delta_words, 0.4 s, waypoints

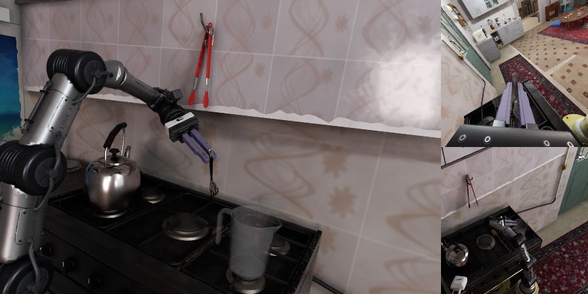R -9 180 666, 66 45 -60, -75 42 -52, 10. Camera 507, 2 22 97, 99 -11 0

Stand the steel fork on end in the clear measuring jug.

R right 77 up 39 near 39 tipnear 22 ccw 10 tipright 11 close 10
